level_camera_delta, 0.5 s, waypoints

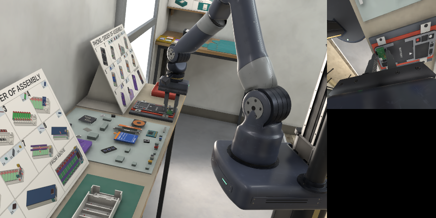R 103 550 1330, 0 100 0, -98 0 18, 26. Base. Camera 584, 5 39 92, 99 -14 0

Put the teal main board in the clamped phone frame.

R496486491500507500526 B500499500
